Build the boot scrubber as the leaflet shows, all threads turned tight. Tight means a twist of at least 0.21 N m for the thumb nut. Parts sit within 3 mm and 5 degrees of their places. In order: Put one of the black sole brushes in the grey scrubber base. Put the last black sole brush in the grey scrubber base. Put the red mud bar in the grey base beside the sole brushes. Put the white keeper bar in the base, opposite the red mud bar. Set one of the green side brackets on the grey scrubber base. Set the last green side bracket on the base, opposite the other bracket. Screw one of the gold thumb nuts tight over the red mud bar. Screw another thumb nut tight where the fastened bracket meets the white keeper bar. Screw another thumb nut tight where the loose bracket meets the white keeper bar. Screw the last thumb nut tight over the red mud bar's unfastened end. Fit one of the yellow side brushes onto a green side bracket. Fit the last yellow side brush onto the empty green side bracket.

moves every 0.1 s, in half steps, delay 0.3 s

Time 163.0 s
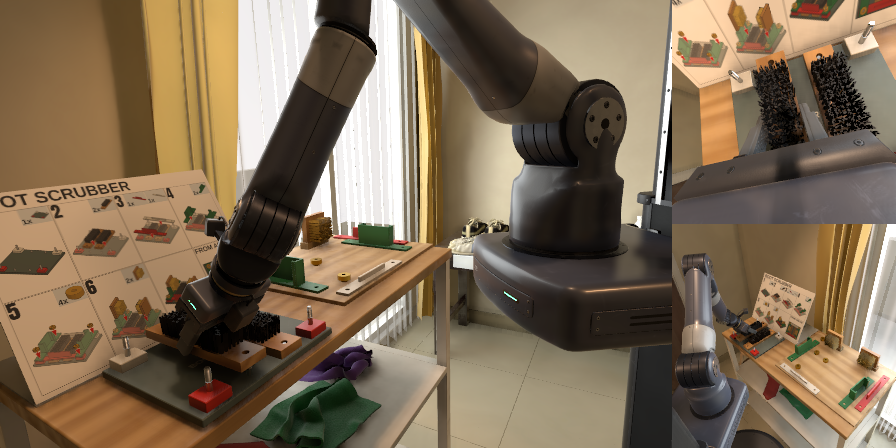C511 R447568391447577536556499583045e510446380

R502508502
R502508502
R502508502
R502508500
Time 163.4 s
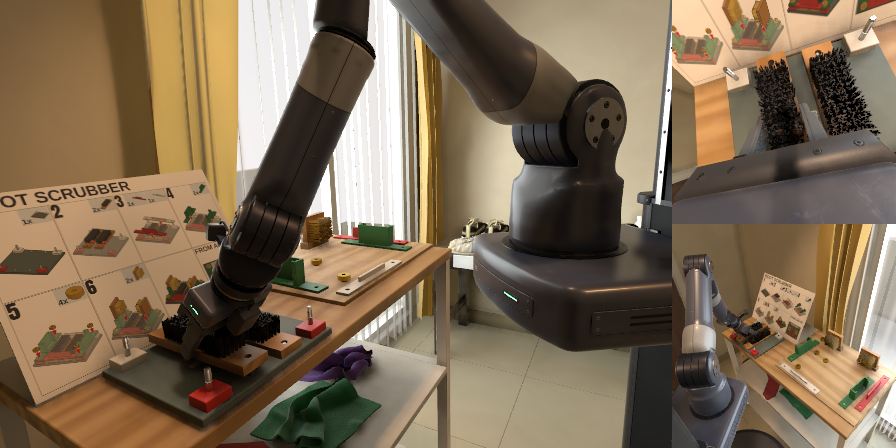C511 R447569391448577536556499583045e509447380

R502508500
R502508500
hold
hold
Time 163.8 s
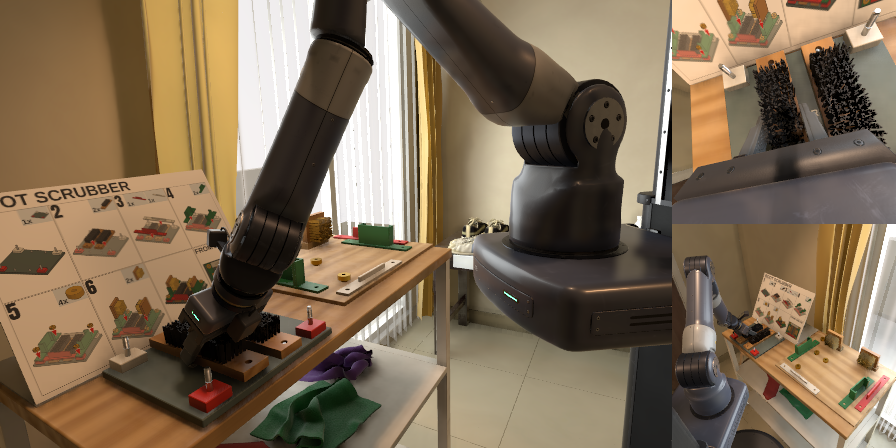C511 R447572391448577536556499583045e508448379

R502504502500500500511
hold
hold
hold
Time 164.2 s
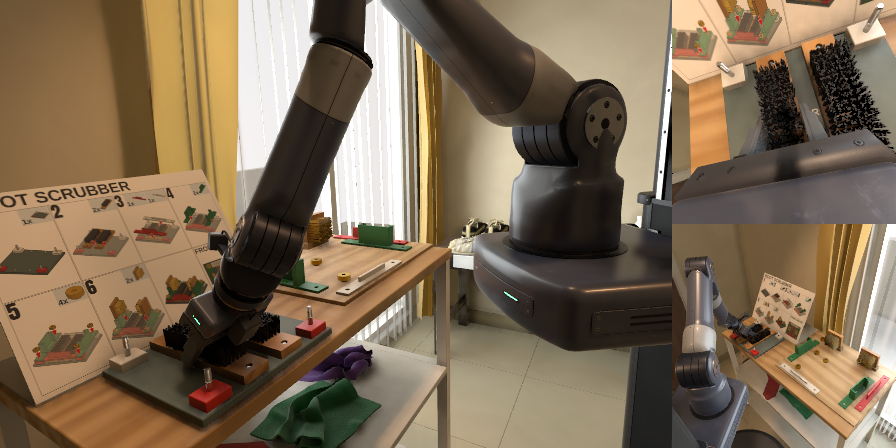C511 R447572391447577536556499583045e508449379

hold
hold
R509490493
R518474487
R534448479
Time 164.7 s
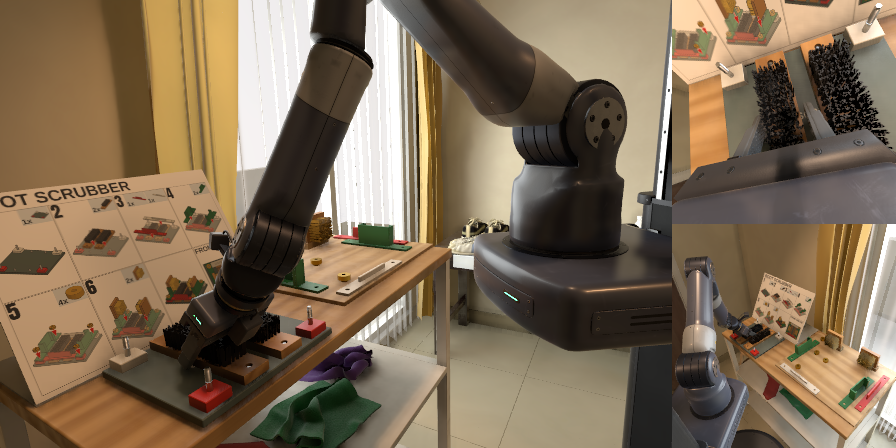C511 R447572391447577536556499583056e508449379

R548430475500498502496
R558420491
R560422517500500502495
R556434553
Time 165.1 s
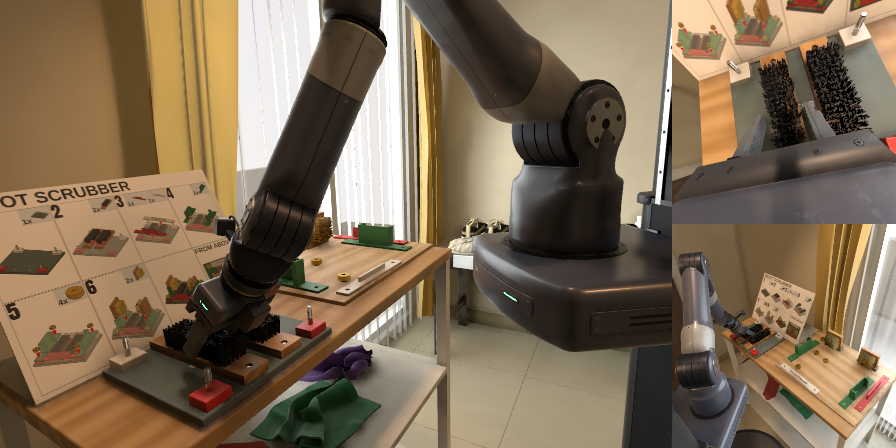C511 R453563387447577536555499584053e516440377

R550450581498500498500
R544464594499500496500
R543470602499502496494
R541476601
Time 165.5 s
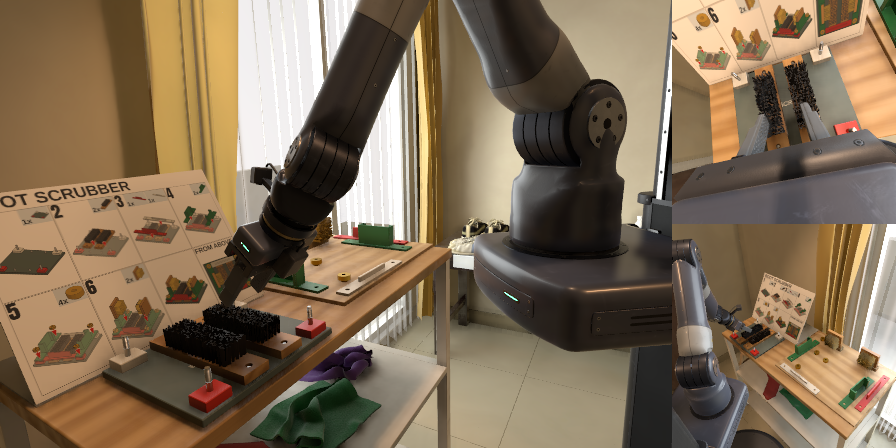C511 R465549396446577535555500584048e528426385

R540478605501502496500
R542480606501502496500
R541482601501502496495
R543482604499502496500
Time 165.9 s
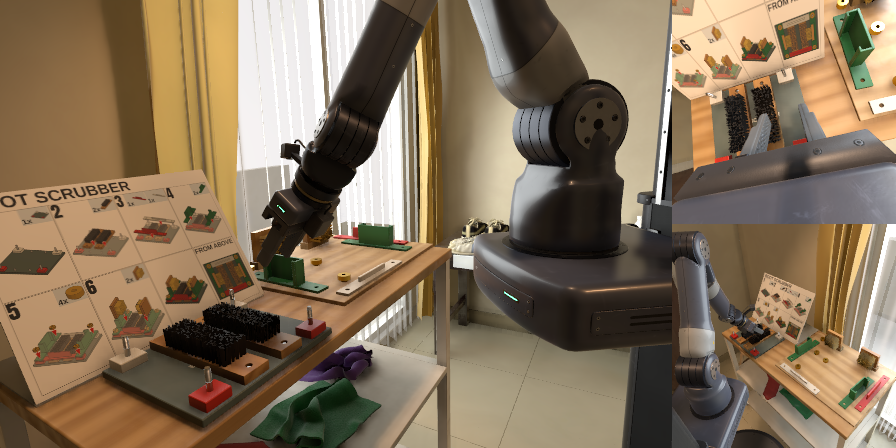C511 R473544415448578535555500583042e535421396

R542482606499502496497
R540482605499502496500
R541484601499500496497
R541486601499500496500
